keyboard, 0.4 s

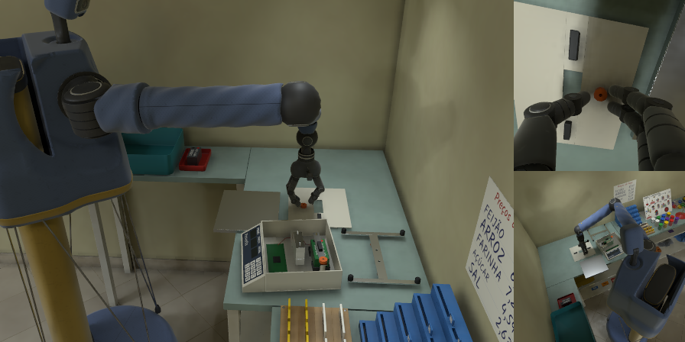R 172 1001 1555, 0 100 0, -100 0 -4, 29, tips 0 -27 177, 15 25 178, -15 25 178. Base. Camera 1048, 0 49 87, 100 1 0

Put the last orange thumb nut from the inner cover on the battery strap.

> d1 f12 x1
